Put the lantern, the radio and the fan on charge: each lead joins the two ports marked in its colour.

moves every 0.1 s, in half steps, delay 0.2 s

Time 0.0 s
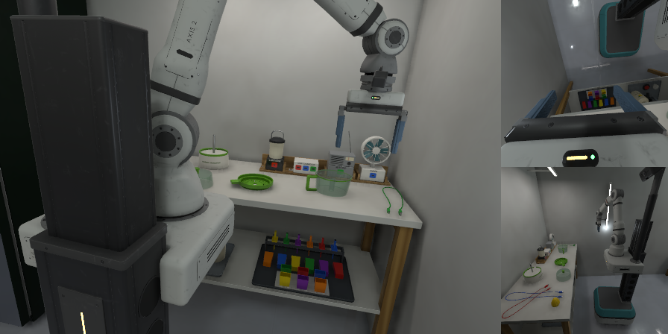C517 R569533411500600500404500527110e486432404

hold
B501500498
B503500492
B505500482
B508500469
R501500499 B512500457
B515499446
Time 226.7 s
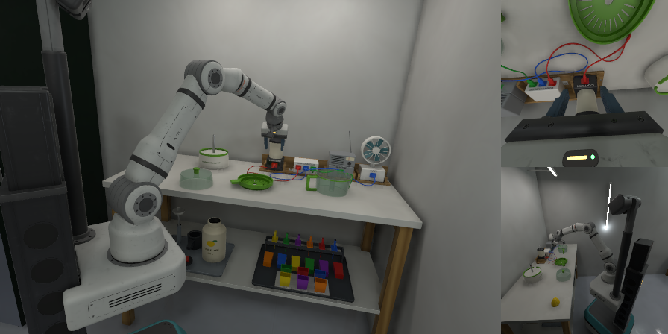C517 R533573570510586550402500519060e467498475

done
